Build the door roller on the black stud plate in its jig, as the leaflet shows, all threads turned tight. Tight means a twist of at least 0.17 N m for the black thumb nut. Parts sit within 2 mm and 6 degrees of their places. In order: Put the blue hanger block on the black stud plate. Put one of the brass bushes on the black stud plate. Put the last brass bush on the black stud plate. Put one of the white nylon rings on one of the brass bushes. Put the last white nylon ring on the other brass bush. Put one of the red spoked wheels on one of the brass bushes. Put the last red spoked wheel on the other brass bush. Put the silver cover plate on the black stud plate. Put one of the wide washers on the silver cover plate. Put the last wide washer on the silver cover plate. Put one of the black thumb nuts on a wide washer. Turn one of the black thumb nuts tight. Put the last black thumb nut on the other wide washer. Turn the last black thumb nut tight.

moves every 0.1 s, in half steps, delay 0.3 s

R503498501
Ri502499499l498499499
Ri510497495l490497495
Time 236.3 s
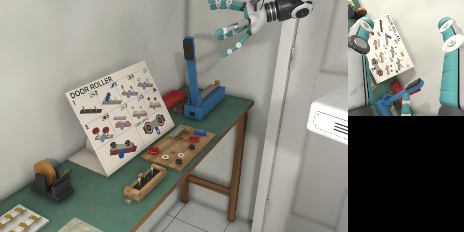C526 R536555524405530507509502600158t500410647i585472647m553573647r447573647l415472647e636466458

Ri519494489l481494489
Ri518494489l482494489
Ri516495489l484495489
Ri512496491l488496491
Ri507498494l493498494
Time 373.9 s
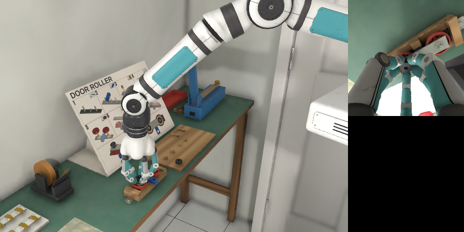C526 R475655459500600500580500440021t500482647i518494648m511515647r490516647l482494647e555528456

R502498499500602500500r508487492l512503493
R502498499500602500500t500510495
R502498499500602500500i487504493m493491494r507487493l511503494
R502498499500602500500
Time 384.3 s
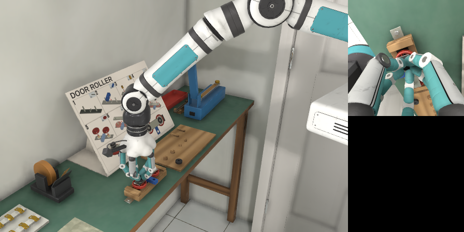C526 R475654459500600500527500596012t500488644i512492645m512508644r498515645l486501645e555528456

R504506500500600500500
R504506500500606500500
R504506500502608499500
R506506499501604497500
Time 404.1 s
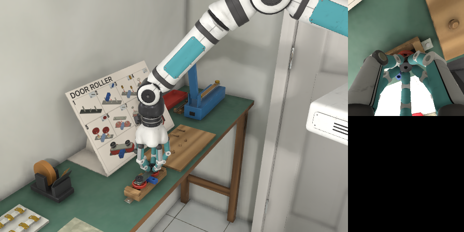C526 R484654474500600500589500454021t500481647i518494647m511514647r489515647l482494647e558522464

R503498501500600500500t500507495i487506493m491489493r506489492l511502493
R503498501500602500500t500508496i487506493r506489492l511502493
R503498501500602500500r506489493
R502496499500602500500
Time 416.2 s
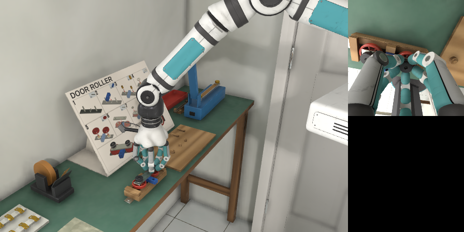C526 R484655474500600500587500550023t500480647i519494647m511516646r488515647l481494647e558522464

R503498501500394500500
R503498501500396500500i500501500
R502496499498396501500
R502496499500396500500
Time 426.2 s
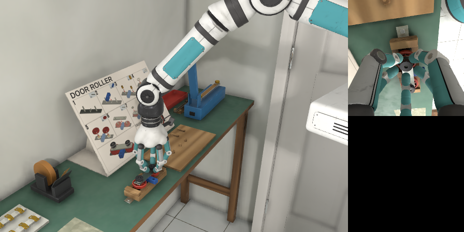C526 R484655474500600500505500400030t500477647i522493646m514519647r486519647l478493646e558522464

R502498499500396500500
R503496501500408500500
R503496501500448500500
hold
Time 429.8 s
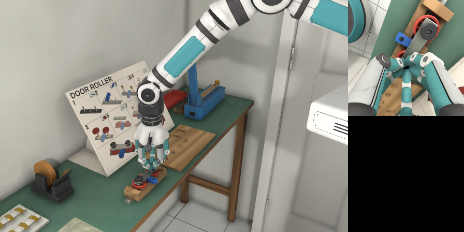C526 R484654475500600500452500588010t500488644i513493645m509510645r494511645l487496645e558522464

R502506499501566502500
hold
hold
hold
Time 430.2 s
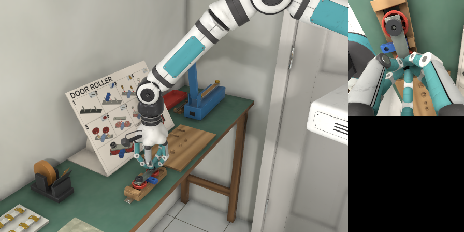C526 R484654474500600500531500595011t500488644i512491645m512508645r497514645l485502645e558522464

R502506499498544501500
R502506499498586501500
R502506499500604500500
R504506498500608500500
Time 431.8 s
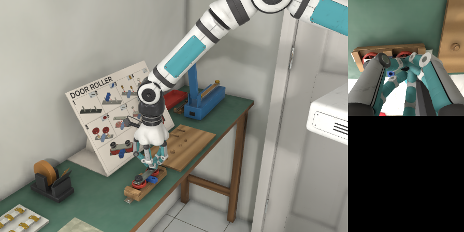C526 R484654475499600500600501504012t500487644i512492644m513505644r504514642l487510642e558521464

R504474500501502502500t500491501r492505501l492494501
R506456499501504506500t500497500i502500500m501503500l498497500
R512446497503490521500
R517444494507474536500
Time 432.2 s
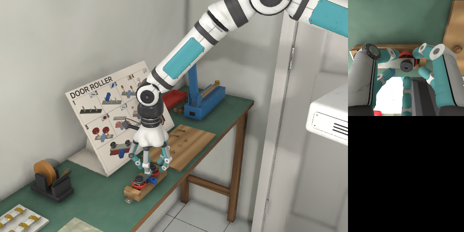C526 R484655474500600500600500508055t500465646i534488647m522528647r481530646l465491647e558522464

R523452492511468545500
R525464491514470546500
R527474488512480547500
R529476487511486550500
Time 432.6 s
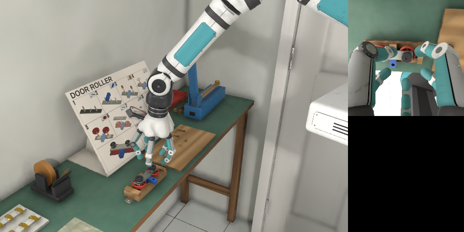C526 R485643473480598503596519519060t500462646i536488647m522531647r477531647l464488647e568504462

R537474484518476545500
R543474483531460534500
R549478478543444518500
R552484475551434501500
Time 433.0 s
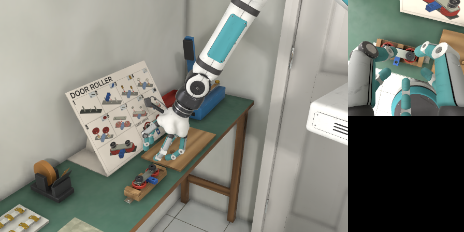C526 R489638471450587506583545534060t500462646i536488647m522531647r477531647l464488647e573496460

R549492476555430495500
R542498481553434496500
R526500489533458496500
hold
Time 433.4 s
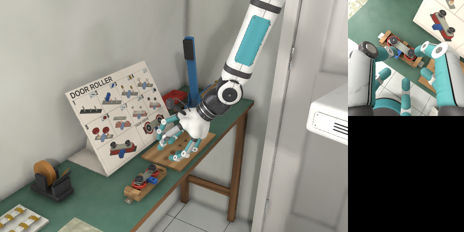C526 R500633466436576507549534580060t500462646i536488647m522531647r477531647l464488647e579490458

R502498499500498500500
hold
hold
R503498501
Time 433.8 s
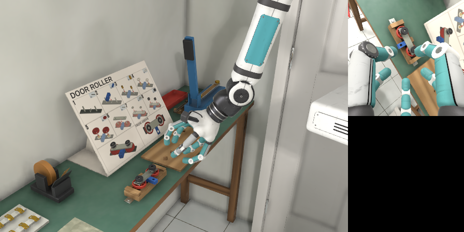C526 R504633464436576506527516595060t500462646i536488647m522531647r477531647l464488647e580489457

hold
hold
hold
hold
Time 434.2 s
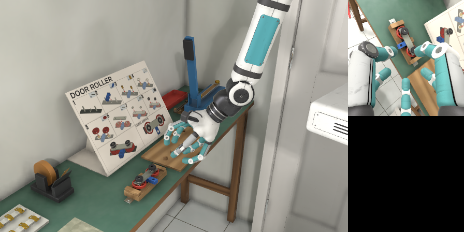C526 R504633464436576505527516595060t500462646i536488647m522531647r477531647l464488647e580489457

hold
hold
hold
hold
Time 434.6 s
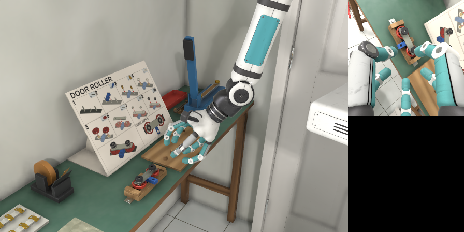C526 R504633464436576505527516595060t500462646i536488647m522531647r477531647l464488647e580489457

done
